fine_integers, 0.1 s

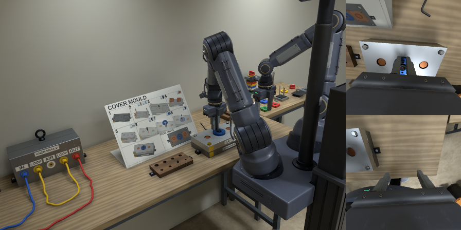R 319 -158 134, 0 0 -100, 1 -100 0, 77. L 408 83 86, 0 0 -100, -1 -100 0, 14. Base. Camera -566 901 732, 78 -47 -41, -54 -84 -7
31901,-15755,13389,-31411,-188,17,7688,40781,8263,8622,-31379,145,12,1358,0,0,0

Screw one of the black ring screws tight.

31902,-15775,13383,-31413,-187,18,7688,40734,8565,8666,-30445,-7635,-38,1358,1,19,-1
